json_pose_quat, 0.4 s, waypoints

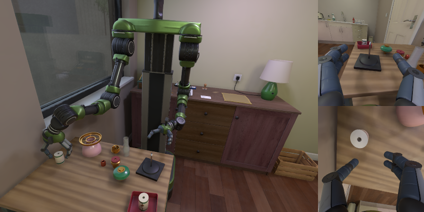R 633 -375 845, 0 1 -100, -34 94 1, 59, tips 0 -38 145, 12 38 146, -12 38 146. L 427 104 876, 98 -18 0, -18 -98 0, 105, tips 0 62 146, 12 -61 147, -12 -61 147. Base. Camera 1175 179 1420, -91 -11 -41, -14 99 6
{"right": {"position": [0.633, -0.375, 0.845], "rotation": [0.000, -0.174, 0.985, 0.003], "gripper": 0.059, "thumb": [0.000, -0.038, 0.145], "index": [0.012, 0.038, 0.146], "middle": [-0.012, 0.038, 0.146]}, "left": {"position": [0.427, 0.104, 0.876], "rotation": [0.065, 0.704, -0.065, 0.704], "gripper": 0.105, "thumb": [0.000, 0.062, 0.146], "index": [0.012, -0.061, 0.147], "middle": [-0.012, -0.061, 0.147]}, "base": [0.000, 0.000, 0.000]}

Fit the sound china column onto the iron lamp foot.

{"right": {"position": [0.611, -0.399, 0.845], "rotation": [-0.002, -0.053, 0.999, 0.001], "index": [0.012, 0.037, 0.146]}, "left": {"thumb": [0.000, 0.061, 0.145]}}
